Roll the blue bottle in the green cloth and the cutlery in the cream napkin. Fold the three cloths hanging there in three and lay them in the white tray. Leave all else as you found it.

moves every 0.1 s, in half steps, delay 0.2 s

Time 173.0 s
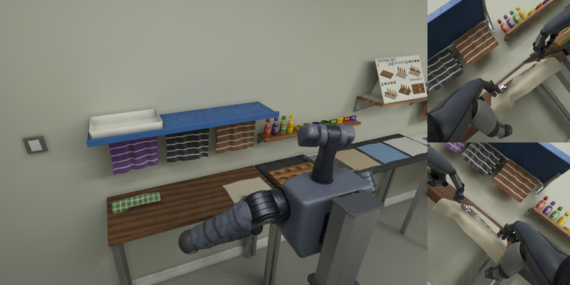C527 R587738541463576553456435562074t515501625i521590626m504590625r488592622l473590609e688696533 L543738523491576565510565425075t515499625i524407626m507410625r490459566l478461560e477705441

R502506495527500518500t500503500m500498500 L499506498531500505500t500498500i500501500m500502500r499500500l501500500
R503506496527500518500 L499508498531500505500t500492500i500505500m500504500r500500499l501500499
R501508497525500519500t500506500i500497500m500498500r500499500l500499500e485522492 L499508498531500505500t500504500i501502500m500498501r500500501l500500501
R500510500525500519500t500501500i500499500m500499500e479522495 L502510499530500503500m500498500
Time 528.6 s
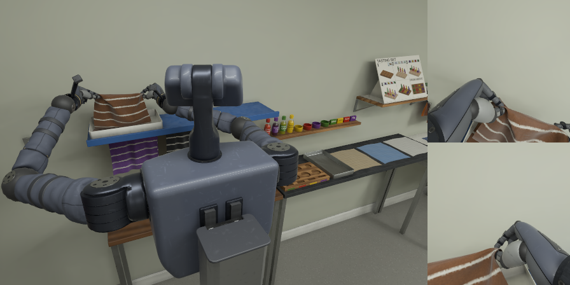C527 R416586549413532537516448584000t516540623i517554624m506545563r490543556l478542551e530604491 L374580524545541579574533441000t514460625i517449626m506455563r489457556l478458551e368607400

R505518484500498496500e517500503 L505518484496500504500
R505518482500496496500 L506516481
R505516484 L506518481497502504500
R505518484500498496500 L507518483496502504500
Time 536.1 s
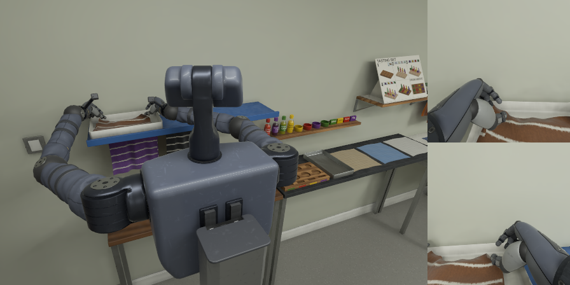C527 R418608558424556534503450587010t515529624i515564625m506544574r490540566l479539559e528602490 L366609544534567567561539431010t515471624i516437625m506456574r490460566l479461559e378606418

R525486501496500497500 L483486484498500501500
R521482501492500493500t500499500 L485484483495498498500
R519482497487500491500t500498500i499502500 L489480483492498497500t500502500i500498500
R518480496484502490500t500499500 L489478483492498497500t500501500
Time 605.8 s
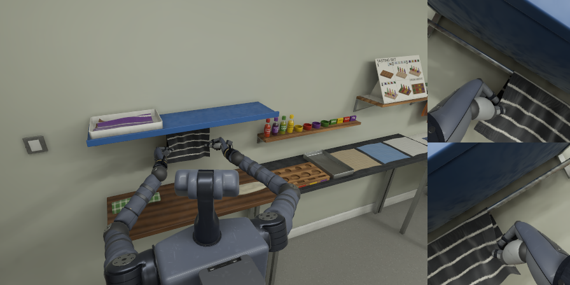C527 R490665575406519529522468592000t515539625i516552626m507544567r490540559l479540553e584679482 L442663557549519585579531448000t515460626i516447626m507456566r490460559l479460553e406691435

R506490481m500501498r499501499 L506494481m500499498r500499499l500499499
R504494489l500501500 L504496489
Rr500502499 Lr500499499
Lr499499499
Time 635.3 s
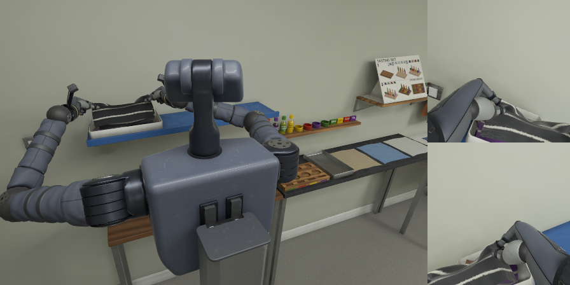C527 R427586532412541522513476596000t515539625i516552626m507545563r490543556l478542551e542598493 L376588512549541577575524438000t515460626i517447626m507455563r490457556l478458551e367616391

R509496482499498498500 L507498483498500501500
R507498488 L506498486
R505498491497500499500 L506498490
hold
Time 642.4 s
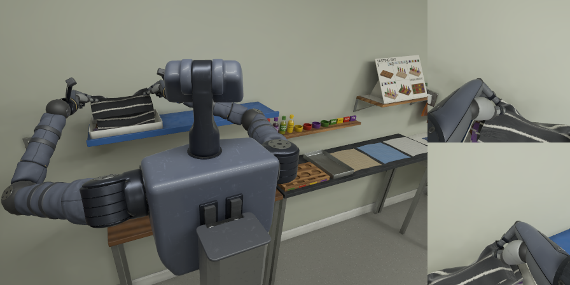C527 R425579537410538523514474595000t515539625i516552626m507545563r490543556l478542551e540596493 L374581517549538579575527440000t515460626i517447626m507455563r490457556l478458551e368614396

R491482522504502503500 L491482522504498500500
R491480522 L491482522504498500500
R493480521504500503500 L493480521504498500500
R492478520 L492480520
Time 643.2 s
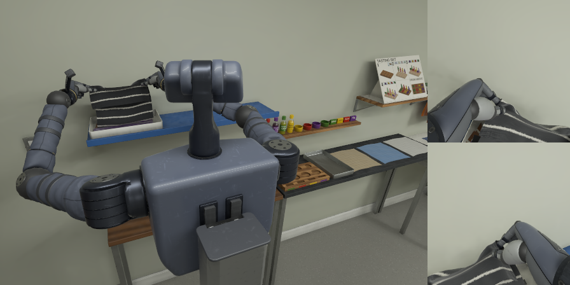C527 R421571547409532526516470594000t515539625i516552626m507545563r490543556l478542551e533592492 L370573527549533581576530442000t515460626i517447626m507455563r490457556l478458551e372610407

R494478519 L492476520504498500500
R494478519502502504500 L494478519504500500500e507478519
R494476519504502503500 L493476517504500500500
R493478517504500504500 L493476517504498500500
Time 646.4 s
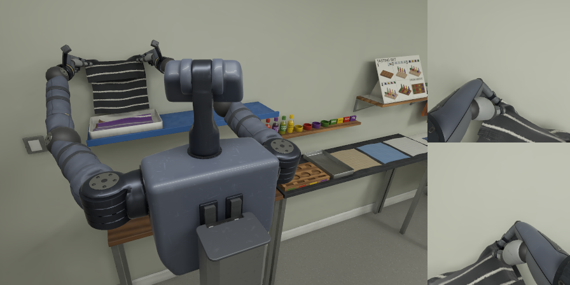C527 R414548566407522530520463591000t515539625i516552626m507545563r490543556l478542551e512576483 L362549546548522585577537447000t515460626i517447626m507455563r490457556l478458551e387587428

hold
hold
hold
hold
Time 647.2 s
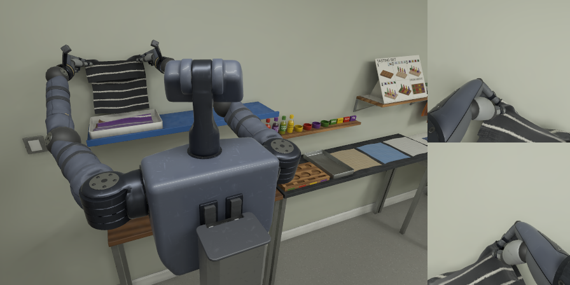C527 R414548566407522530520463591000t515539625i516552626m507545563r490543556l478542551e512576483 L362549546548522585577537447000t515460626i517447626m507455563r490457556l478458551e387587428

hold
R500504500 L500504500
R499510498 L500512500
R501516497 L502520499
R503520496 L502524499
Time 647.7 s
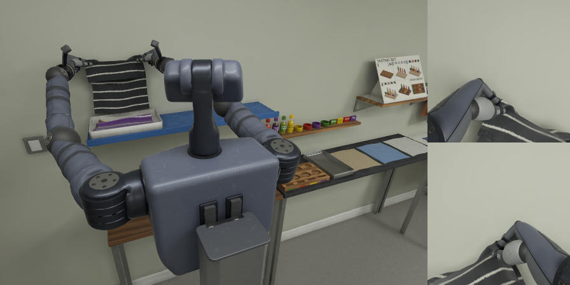C527 R414548566407522530520463591000t515539625i516552626m507545563r490543556l478542551e512576483 L362550546548522585577537447000t515460626i517447626m507455563r490457556l478458551e387587428

R502522495499498498500 L502526499501500502500
R503522492 L504524498
R505518487 L504522494498502501500
R507516483499500498500 L505516487
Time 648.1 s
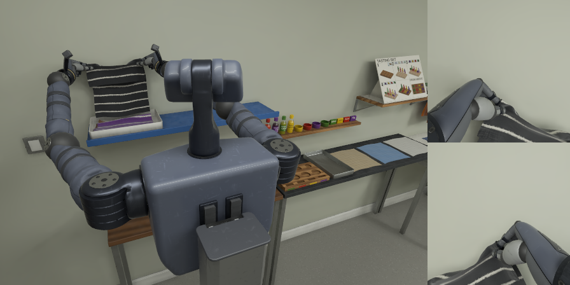C527 R414553565407522529520463591000t515539625i516552626m507545563r490543556l478542551e515580485 L363555546548522585576537447000t515460626i517447626m507455563r490457556l478458551e386592427

R510512479498498496500 L506512481497502499500
R509510478497498495500e529500510 L509510478496502500500
R509510478 L511508477
R510508479496500497500 L511510477496500500500
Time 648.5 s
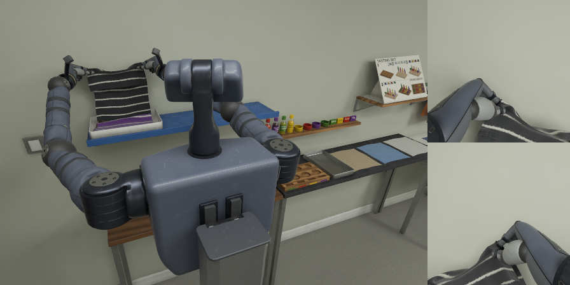C527 R415556562407524528518463591000t515539625i516552626m507545563r490543556l478542551e519584488 L364559544549523584576537446000t515460626i517447626m507455563r490457556l478458551e383597425

R508512480 L510512479496500500500
R508512480496498497500 L508512480496502500500
R508516480 L509516482
R509516482 L508516480498502501500e484514477
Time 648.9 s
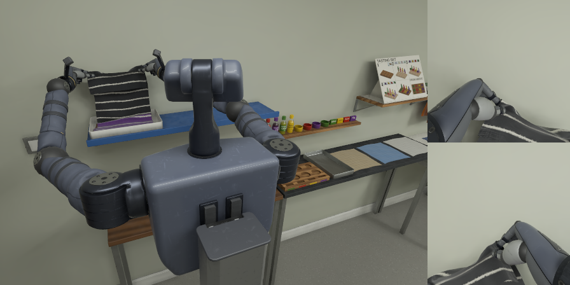C527 R417559557408527528518465592000t515539625i516552626m507545563r490543556l478542551e525585489 L365561539548526584576535445000t515460626i517447626m507455563r490457556l478458551e379600420

R508516480499500498500 L509518482496500500500e485512474
R507514483498500496500 L506516481
R507516483496498497500 L507516483497502499500
R506518481 L507518483
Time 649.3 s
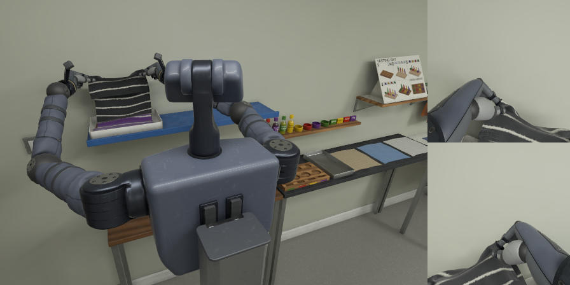C527 R419563553408528527516466593000t515539625i516552626m507545563r490543556l478542551e529588491 L367565535549528583575534444000t515460626i517447626m507455563r490457556l478458551e376603415

R507518483497500499500 L507516483498502501500
R508518485498500496500 L507518483496500502500
R507518483 L507516483496500500500
R507518483497498499500e515502504 L507518483
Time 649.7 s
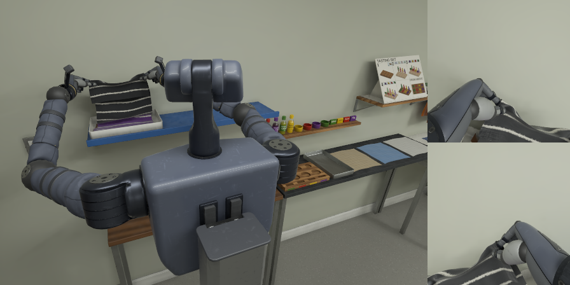C527 R420566549408530526516468593000t515539625i516552626m507545563r490543556l478542551e532590491 L369569531550530582575533442000t515460626i517447626m507455563r490457556l478458551e374607411

R507518483496500497500e513502503 L505518484497500499500
R507518483498500496500e514506502 L507518483496502500500
R505518484498500496500 L507518483
R506518486496500497500 L505518484496500502500
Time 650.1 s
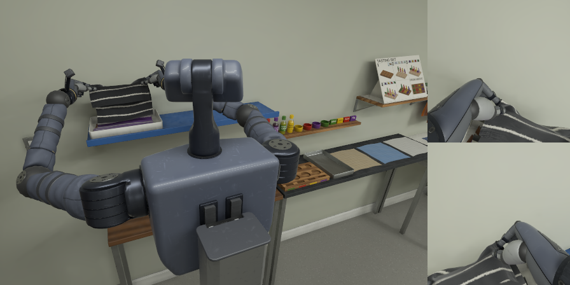C527 R422570546409532525515469594000t515539625i516552626m507545563r490543556l478542551e535591492 L370573528549532581575531442000t515460626i517447626m507455563r490457556l478458551e372609407

R505518484 L508518485496500502500
R507518483498498496500 L508518485496500500500
R507518483498498496500 L505518484
R508520485496500497500 L507520483497502499500
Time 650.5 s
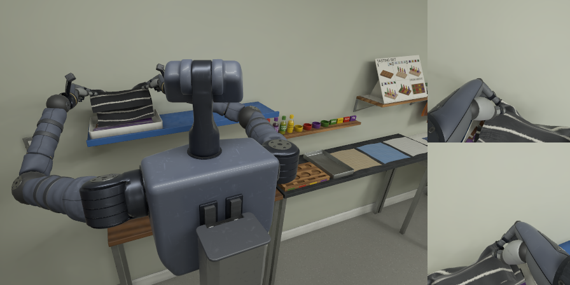C527 R423575542409534524514470594000t515539625i516552626m507545563r490543556l478542551e537594492 L371577524550534580575530441000t515460626i517447626m507455563r490457556l478458551e370612403

R506520486 L508518485496502500500
R505518484499500498500 L506520486
R506520486498500496500 L506520486496500502500
R506520486496500497500 L505520487496500502500
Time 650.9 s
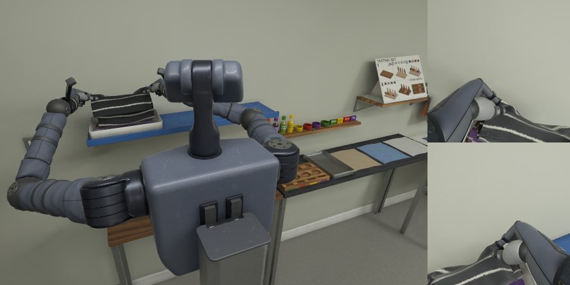C527 R424579539410537523513472595000t515539625i516552626m507545563r490543556l478542551e539596493 L373581520550536579574528440000t515460626i517447626m507455563r490457556l478458551e369614399

R505520488496500497500 L505520487496500500500
R505520488498500496500 L505520488496500500500
R505516491498500496500 L505516491
R501510493e504498500 L504510494498500501500
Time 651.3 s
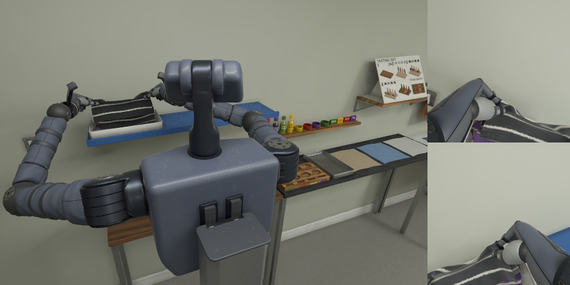C527 R425584536411539523513473596000t515539625i516552626m507545563r490543556l478542551e541598493 L374586517550539578574527439000t515460626i517447626m507455563r490457556l478458551e368616396

R501504497499500498500e503492501 L503504496498500501500
hold
hold
R500498500
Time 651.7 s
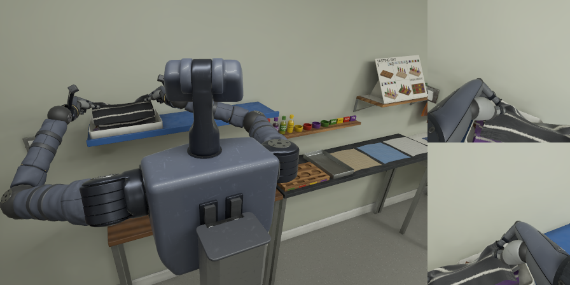C527 R426586534411541522512474596000t515539625i516552626m507545563r490543556l478542551e542598493 L375589516549540577574526439000t515460626i517447626m507455563r490457556l478458551e368616394

hold
hold
hold
hold
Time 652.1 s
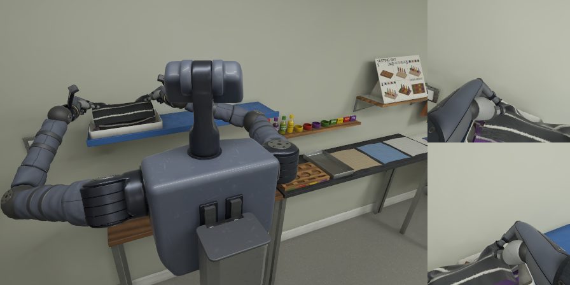C527 R426586535412541522512474596000t515539625i516552626m507545563r490543556l478542551e542598493 L375589516549540577574526438000t515460626i517447626m507455563r490457556l478458551e368617394

hold
hold
hold
hold
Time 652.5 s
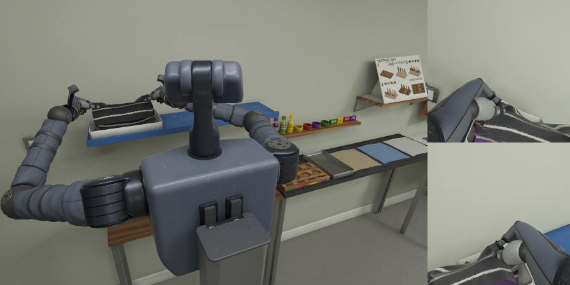C527 R426586534412541522512474596000t515539625i516552626m507545563r490543556l478542551e542598493 L375589516549540577574526438000t515460626i517447626m507455563r490457556l478458551e368617394

hold
R499504503 L499504503
R496508506 L496508506
R495512512 L496512511
R494516514 L495514513499498498500
R494516514497502499500 L494516514497498499500e502496508
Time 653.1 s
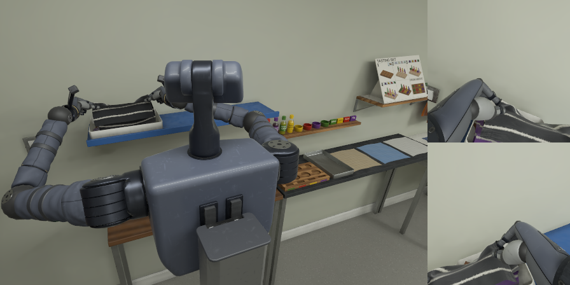C527 R426587535412541522512474596000t515539625i516552626m507545563r490543556l478542551e541598493 L374590517549541577574526438000t515460626i517447626m507455563r490457556l478458551e368617394

R495516516 L494514514496500502500
R494514514498500496500 L494512514496500502500
R494514514498500496500 L496512515496498502500
R495512513498502496500 L496512515495498503500
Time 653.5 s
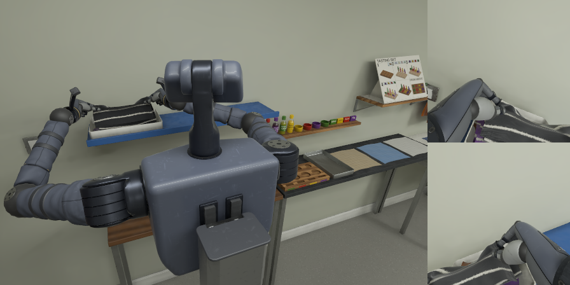C527 R424590539412542523513475596000t515539625i516552626m507545563r490543556l478542551e540600492 L373593520549542577575525438000t515460626i517447626m507455563r490457556l478458551e369617396

R496516515497502495500 L494514514
R495514516497500495500 L494514514495500503500
R494514514497500495500 L495514513494500501500
R494514514499500494500 L495512513495500503500
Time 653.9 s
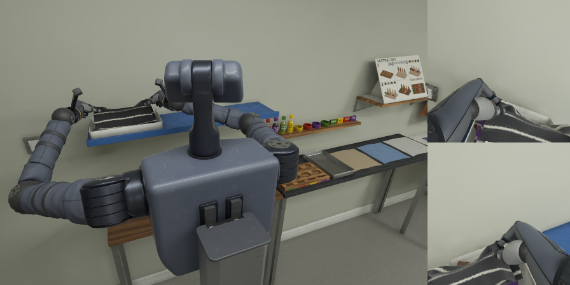C527 R423594542414545523513476596000t515539625i516552626m507545563r490543556l478542551e538600492 L372596523548545575575524438000t515460626i517447626m507455563r490457556l478458551e370616399

R494514514497500495500 L495514513495500503500
R494516514497500495500e493488499 L494514514493500504500
R495516513497500495500e493490499 L494514514493500504500
R495514513496500493500 L495512513495500503500
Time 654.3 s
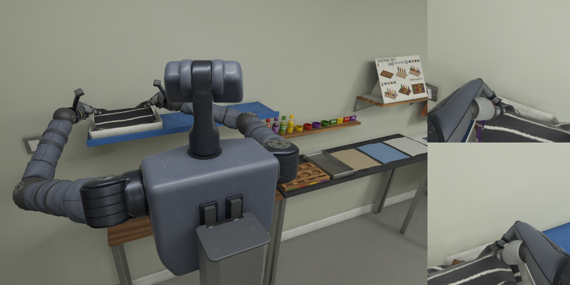C527 R421597545416549521512478597000t515539625i516552626m507545563r490543556l478542551e535599492 L371599526547549573574523437000t515460626i517447626m507455563r490457556l478458551e371616402

R495514516498500492500 L495512513495500503500
R494514514499500494500 L494514514493500504500
R494514514497498495500 L494512514493500504500
R495514516496498493500 L495512516493500504500
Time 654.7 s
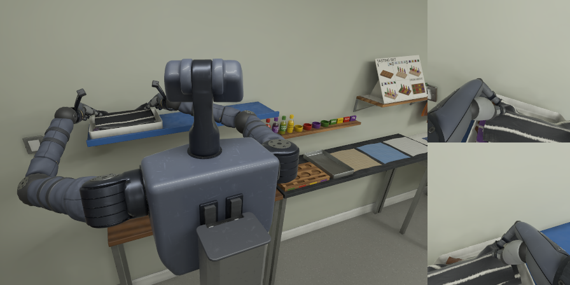C527 R420600548418553520510479597000t515539625i516552626m507545563r490543556l478542551e533598492 L370602529547553571574521436000t515460626i517447626m507455563r490457556l478458551e373614406

R495512516498500492500 L495514516495500503500
R495512516498500492500 L495512516495502503500
R495512516497500495500 L495510513493502504500
R495510512498498496500 L495508512
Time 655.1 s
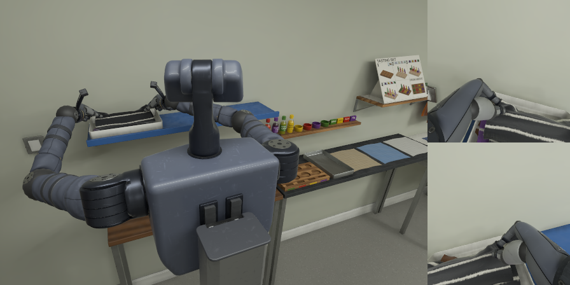C527 R419604552421558519508480598000t515539625i516552626m507545563r490543556l478542551e529597491 L368606533545558568573520435000t515460626i517447626m507455563r490457556l478458551e374613410

R497508508498500496500 L497506508496500502500
R499502503499500498500
hold
hold
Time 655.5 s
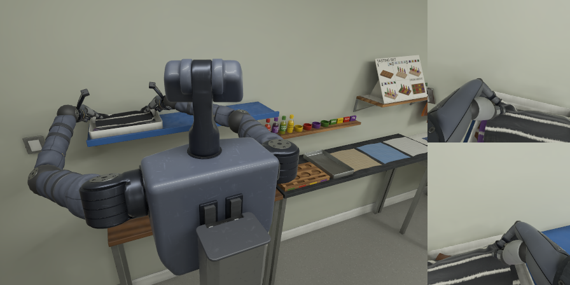C527 R418607555423561517507482598000t515539625i516552626m507545563r490543556l478542551e526596490 L367608535545561565572518433000t515460626i517447626m507455563r490457556l478458551e376611413

hold
R500500500
R499502503 L499502503
R500502504 L498502505
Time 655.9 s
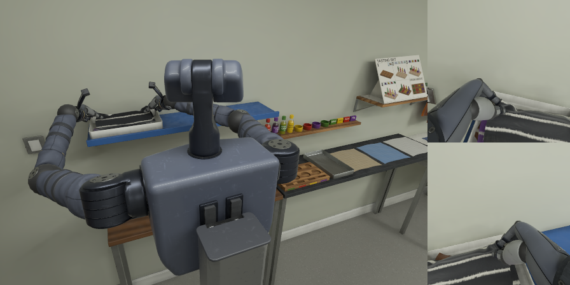C527 R418607554423561517507481598000t515539625i516552626m507545563r490543556l478542551e526596490 L367608535545562565572518433000t515460626i517447626m507455563r490457556l478458551e376611413

R498504505 L498502505
R497504508 L496504506
R498504505t501511496i502490497m500500501r499500500 L498504505t501487496i502511496m500500501r500500501
Rt500504498i500497499m500499505r500499502l500500502 Lt500495498i500503499m500501505r500501504l501502502
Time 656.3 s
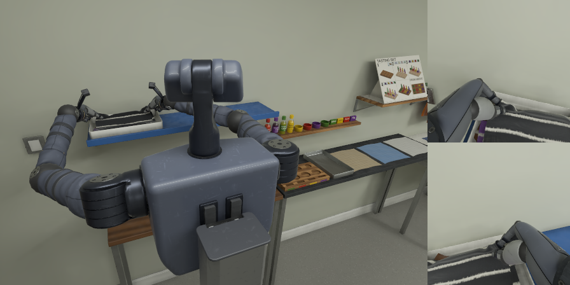C527 R417607556423561517507482598000t515539625i516552626m507545563r490543556l478542551e526596490 L366609536545562565572518433000t515460626i517447626m507455563r490457556l478458551e377611414

Rt500497499i499506500m500498508r500498507l501497505 L500500500t500503499i499495500m500502508r500502508l501502506
Rt500495499i499508500m500500506r500498509l500498505 Lt499506498i498492500m500500506r500502505l500501505
Rt500496499i499511499m500500506l500499503 Lt500506498i499490499m499500506l500501503
Ri499507499m500500504r500500504l500500502 Li499492499m499500505r500500502l500500502
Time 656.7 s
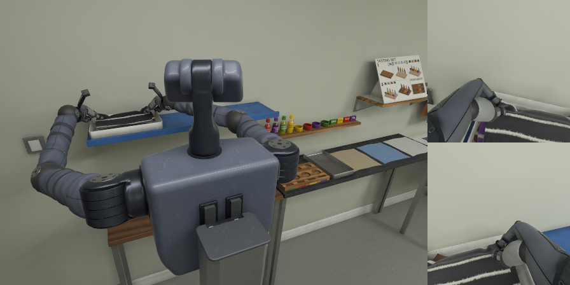C527 R417608556423561517507481598000t515537625i516553626m507543569r490541560l479540555e525596490 L366609537545562565572518433000t515463626i517447626m507457569r490459561l479461555e377611415

Ri500503500m500500502 Lt500502500i499497500m500501503
Rm500500501l500500502 Lm500500501r500500502l500500502
Rt500498500i500501500 Lt500502500i500499500r500500502l500500502
Rl500500502
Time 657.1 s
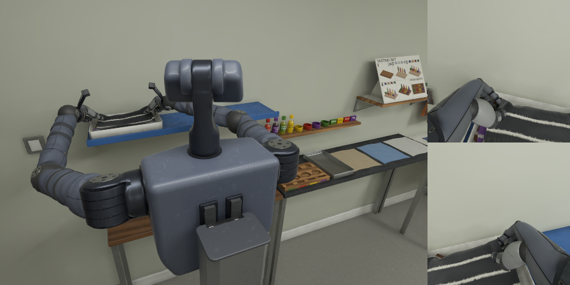C527 R417608556423561517507481598004t515533624i515561625m507544573r490540566l478539557e525596490 L366609537545562565572518433005t515467624i515439625m506457574r490459564l478461557e377611415

Rl501500501 Lt500501500
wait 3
R503498501 L497498499
R506498504 L495496498
R512496505 L489494496
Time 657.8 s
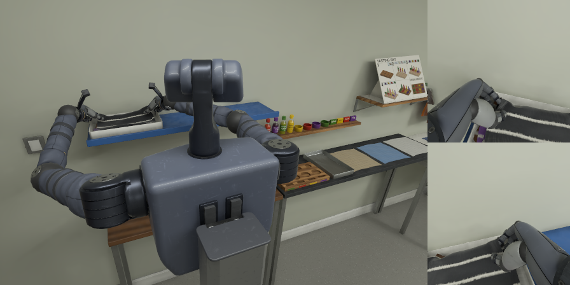C527 R417608556423561517507481598007t515531624i516562625m507544574r490541566l479539559e525596490 L366609537545562565572518433006t515469624i516438625m506456574r490459565l478461559e377611415

R514494506 L484494495
R517492507 L483492493
R519490506 L483492493503500501500
R520492508502500499500e516488505 L481492494
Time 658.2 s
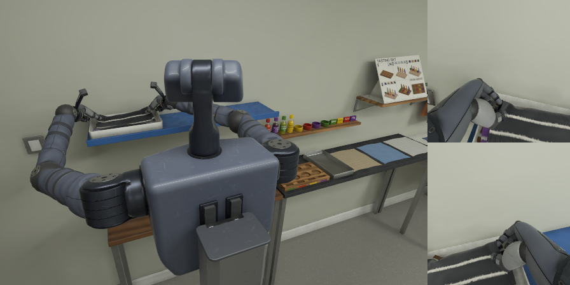C527 R419607557423561517507482598007t515531624i516562625m507544574r490541566l479539559e527596490 L364608536545562565572518433006t515469624i516438625m506456574r490459565l478461559e377610415

R518492509e515490504 L481492494
R514492506 L484492495
R511496504 L488496495
R506498504 L494498496
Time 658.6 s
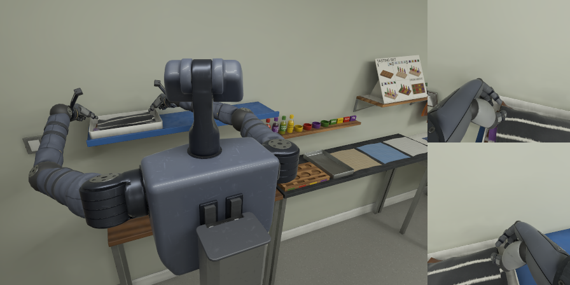C527 R423605559423562517507481598007t515531624i516562625m507544574r490541566l479539559e530595491 L360607535545561565572519433006t515469624i516438625m506456574r490459565l478461559e376609414

R503500501
hold
hold
hold
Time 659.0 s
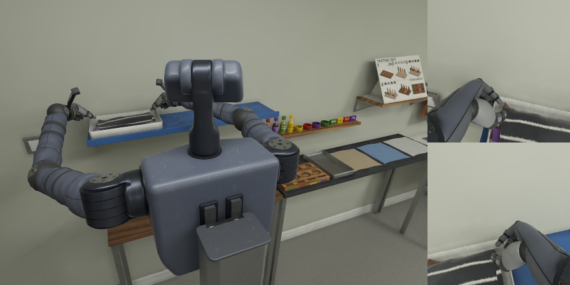C527 R425605560423562517507481598007t515531624i516562625m507544574r490541566l479539559e531595491 L358606534545561565572519433006t515468624i516438625m506456574r490459565l478461559e376609414

hold
R504490500t500498500i499503500 L498488496t500503500i499497500
R510480497t500496500i499505500 L496478491t500504500i499495500
R516472497t500494500i499507500 L493466486t500507500i499493500
R520466495t500496500i500503500 L493460481t500504500i500496500
R522462489t500491500i500508500 L495458476t500509500i500491500
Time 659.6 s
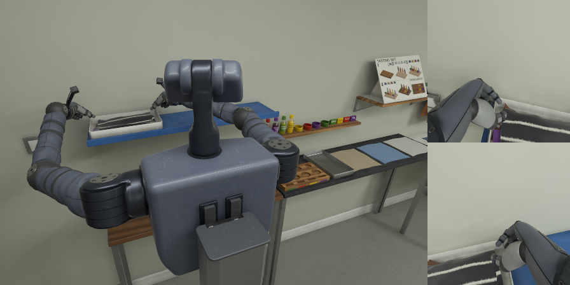C527 R425603560423561517507481598008t515530624i515563625m507544574r490541566l479539559e532594492 L358604534544561565572519433008t515470624i515437625m506456574r490459565l478461559e376608413

R521466483t500497500i500503500 L499464471t500503500i500497500
R522472476498500496500t500490500i500511500 L501468466496500502500t500510500i500490500
R521474470t500497500i500503500e528478502 L506472463494502501500t500503500i500497500e483486470
R522474467498498496500t500490500i500510500 L507476461t500510500i500490500e481488465
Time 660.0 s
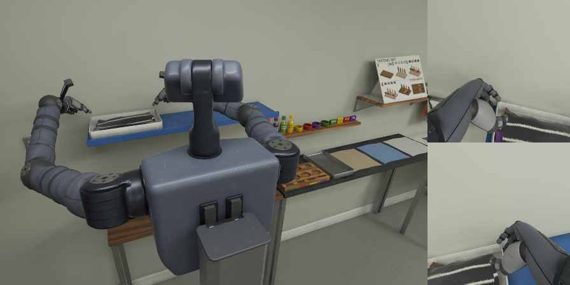C527 R430596558423561518507481598021t515522624i515572625m507544574r490541566l479539559e537591492 L356596529544561565572519433021t515478624i515428625m506457574r490459565l478461559e373605411

R521480465496498496500t500497500i500502500 L511480459496502500500t501503500i500498500
R522482463t500490500i500510500 L513484458t501510500i500490500
R521484461498498496500t500497500i500502500 L514486460496502502500t500503500i500498500
R521488461498498496500t500490500i500510500 L513488458495502503500t500510500i500490500
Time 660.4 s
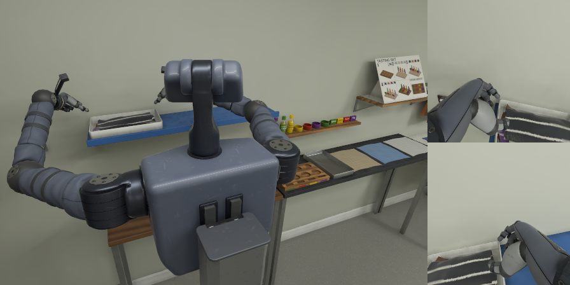C527 R435591551425564516506482598033t514514624i515580626m507544574r490541566l479539559e543587493 L358590520544564563571517432033t515486624i515420625m506457574r490459565l478461559e369603404

R518490460496498497500t501497500i500503500 L515490457496502500500t500503500i500497500
R517494458496498497500t501489500i500510500 L515494459496502500500t500511500i500490500
R517496458498498496500t500495500i500504500 L517496458496502500500t500504500i500496500
R517498458498498496500t500490500i500509500e521490498 L516498456t500509500i500491500
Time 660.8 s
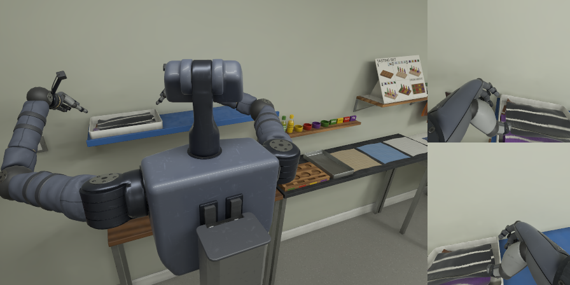C527 R439588542426566514505484599044t514506624i515588626m507544574r490541566l479539559e548586493 L361588511544566561571516431045t515494625i515412626m506457574r490459565l478461559e366603396

R517500458498500496500t500495500i500505500e523488497 L516500456498502501500t500505500i500495500
R518500455498498496500t500493500i500507500 L519500457496502502500t500507500i500493500
R518500455t500495500i500505499 L519500457t500505500
R517498458t500495499i500505499 L517498458497502499500t500505499i500496499
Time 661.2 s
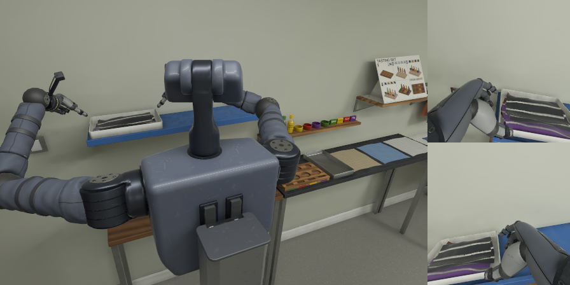C527 R443587532428568513504485599058t515497625i515597626m507544574r490541566l479539559e553584492 L364587501544568559570515430058t515503625i515403626m506457574r490459565l478461559e364603388

R517500458498500496500t500497499i500504499 L517500458496502500500t500504499i500496499
R517500458t500497499 L517500458t500504499i500496499
R515500459498498496500t500497499i500502499 L517498458498502501500t500502499
R513500467 L513498467t500502499i500498499
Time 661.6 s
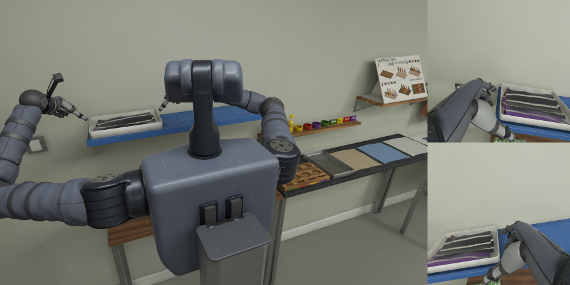C527 R447587523429569512503486599067t515491624i515603624m507544574r490541566l479539559e557584492 L368587492545569557569514429067t515509624i515398625m506457574r490459565l478461559e362603380

R507498479e508492498 L510500479
R505498491 L505500491
hold
Li500497499
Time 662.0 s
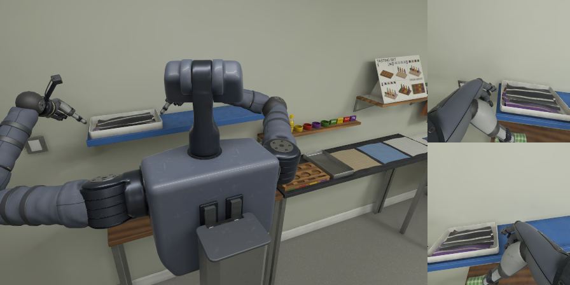C527 R449587515430570511502487599069t515488623i515601625m507544574r490541566l479539559e559583491 L371587485545570556569513429070t515512623i515397624m506457574r490459565l478461559e361603373

R498502501
L502500499498500501500
L502500499
hold
